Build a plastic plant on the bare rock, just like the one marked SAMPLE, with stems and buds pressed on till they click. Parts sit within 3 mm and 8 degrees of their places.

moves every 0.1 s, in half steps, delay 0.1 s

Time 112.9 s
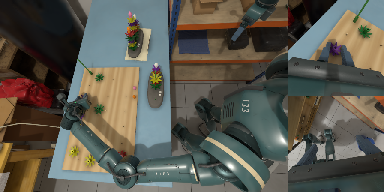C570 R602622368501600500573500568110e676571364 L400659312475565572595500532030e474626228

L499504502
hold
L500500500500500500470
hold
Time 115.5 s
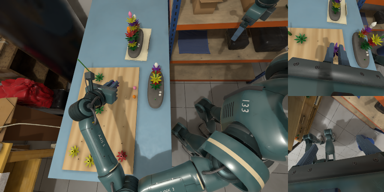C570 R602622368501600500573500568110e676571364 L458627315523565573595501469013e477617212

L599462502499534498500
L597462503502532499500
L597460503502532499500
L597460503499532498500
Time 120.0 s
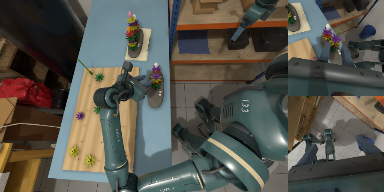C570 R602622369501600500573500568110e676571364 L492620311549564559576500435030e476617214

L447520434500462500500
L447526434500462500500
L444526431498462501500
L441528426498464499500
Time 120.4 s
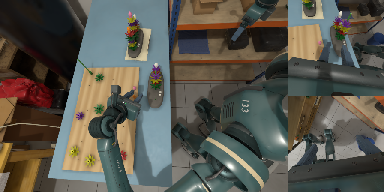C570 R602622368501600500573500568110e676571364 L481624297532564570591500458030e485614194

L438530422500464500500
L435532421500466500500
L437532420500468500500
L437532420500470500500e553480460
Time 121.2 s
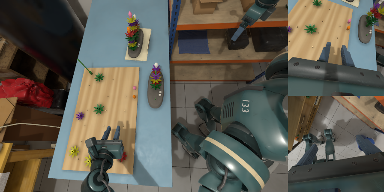C570 R602622368501600500573500568110e676571364 L454637264497564577600500503030e509603170

L437532419498480501500
L436532417500482500500
L436532417500486500500
L434532415500488500500
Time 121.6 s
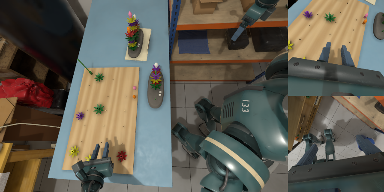C570 R602622368501600500573500568110e676571364 L441644246487564576599500517030e513602168

L435532419498492501500
L437532420498494501500
L443530427
L459522445500498500500
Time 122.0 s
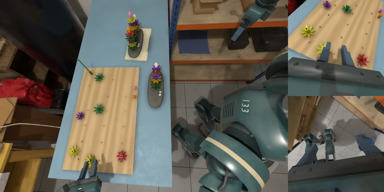C570 R602622368500600500573500568110e676571364 L427650229483564575597500522030e510605170

L479510471
L493502492
hold
hold
hold
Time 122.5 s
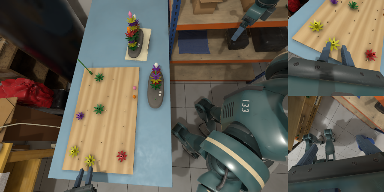C570 R602622368501600500573500568110e676571364 L423652223483564575597500523030e506606172

L497504503500506500500
L494508508500514500500
L493510512500520500500
L493510512500522500500
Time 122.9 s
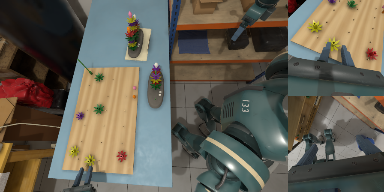C570 R602622368501600500573500568110e676571364 L422653224488564576599500516030e504607174

L493510510500522500500
L493510510500520500500
L495510510500520500500
L495512512500520500500
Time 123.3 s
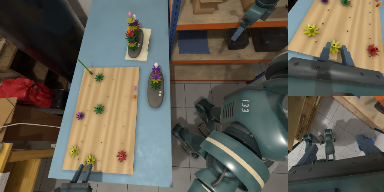C570 R602622368501600500573500568110e676571364 L421655227499564577600500501030e496610180

L494516514500518500500
L494518516500516500500
L499522517498510501500
L503522516
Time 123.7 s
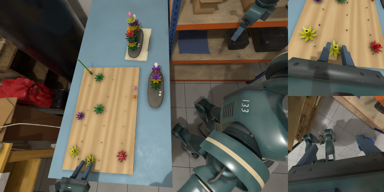C570 R602622368501600500573500568110e676571364 L420659230509564576599500488030e490613187

L503516510500500500500
hold
hold
L498498501500500500470
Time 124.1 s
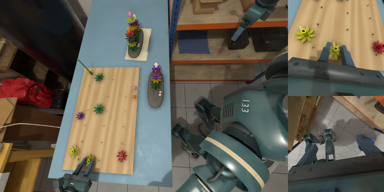C570 R602622368501600500573500568110e676571364 L420661231509564576599500488030e489614188

hold
L500500500
hold
hold
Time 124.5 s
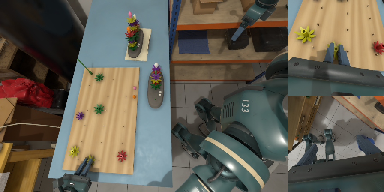C570 R602622368501600500573500568110e676571364 L420661231510564576599500488013e489614188

hold
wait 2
L500476500
L503452503
L519436522500504500500
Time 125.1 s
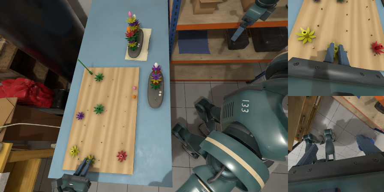C570 R602622368501600500573500568110e676571364 L420658231509564576599500488012e489614188

L537436541500510500500
L553444560500514500500
L562454569502516499500
L567460574502516499500
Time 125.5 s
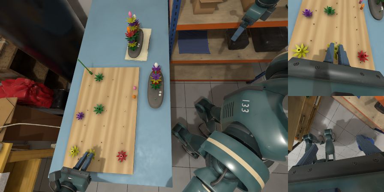C570 R602622368501600500573500568110e676571364 L429646241515565575598500481012e493611183

L569464578502516499500
L568464576500518500500
L568464576500518500500
L568464576502516499500
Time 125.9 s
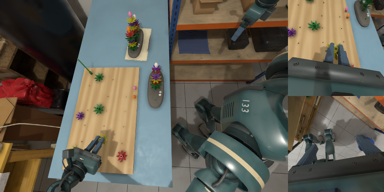C570 R602622368501600500573500568110e676571364 L443638257523565572595500469012e495610181

L571464577501516498500
L570466575499518498500
L568466576500518500500
L568464576502518499500
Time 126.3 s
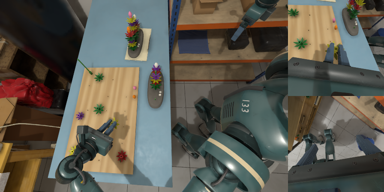C570 R602622368501600500573500568110e676571364 L457631273533565569591500457012e493610183

L568464576502516499500
L568464576500516500500e469500542
Re500494500 L568464576500516500500e466494549
L568464576502516499500e467496558
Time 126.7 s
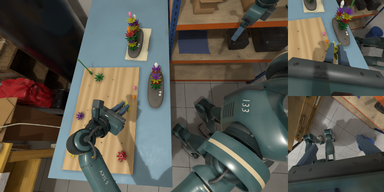C570 R602622368501600500573500568110e676571364 L472623289541565565585500447012e487612191

L568466576502518499500e467496564
L570466575500518500500e466494568
L567464574500516500500e469486574
L561468568500514500500
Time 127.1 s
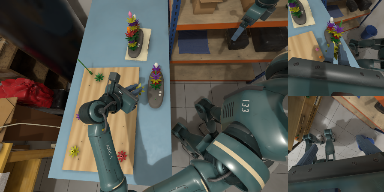C570 R602622368501600500573500568110e676571364 L486616305548565559577500437012e479610204

L550474558500512500500
L531484535
L513494515502502499500
L501498502
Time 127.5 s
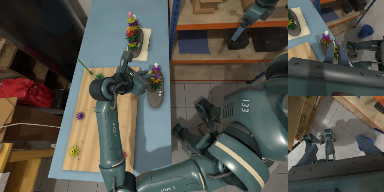C570 R602622369501600500573500568110e676571364 L495612315552565556573500432012e475608217

hold
hold
hold
L515500514
L527502530
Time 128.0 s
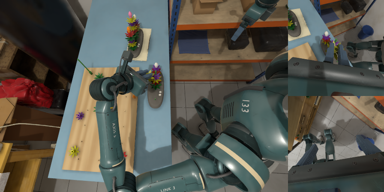C570 R602622368501600500573500568110e676571364 L495611315552564556573500431012e475608217

L533502536
L530502531
L523504522
L514508513
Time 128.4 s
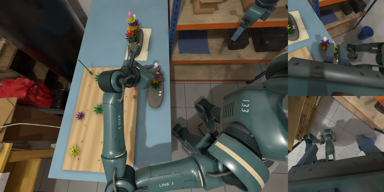C570 R602622368501600500573500568110e676571364 L501612321552564556573500431012e474607223

L508512506
L506512505
L503514503
L500516500
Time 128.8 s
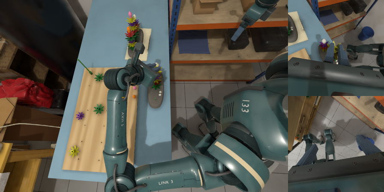C570 R602622368501600500573500568110e676571364 L503614323552564556573500432012e474608224

L499512498
hold
hold
hold
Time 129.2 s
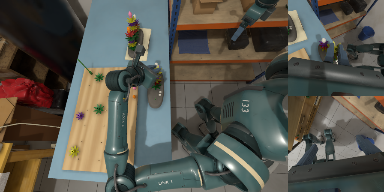C570 R602622368501600500573500568110e676571364 L503616323552564556573500431012e474609223

L498516501
L498530501
L500534500
L500526500
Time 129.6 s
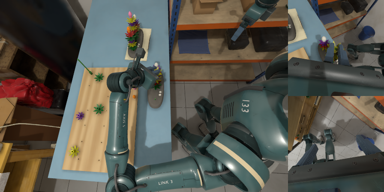C570 R602622368501600500573500568110e676571364 L503620324552564556573500431012e474610223

L500516500
hold
hold
L500504500498500501518
